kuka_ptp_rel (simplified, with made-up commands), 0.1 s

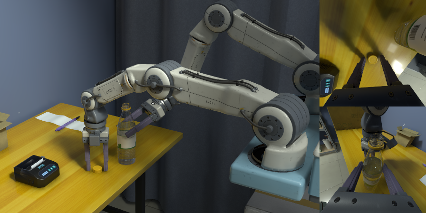R joints -1 59 103 114 55 19, 823 4 122, 49 75 -45, 84 -54 0, 58. L joints -8 80 42 0 59 127, 870 99 15, 0 0 -100, -87 -48 0, 45. Torso joints 706. Camera 63 1187 804, 43 -81 -39, -88 -48 2

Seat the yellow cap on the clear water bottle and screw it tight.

R: GRIP(53.1)
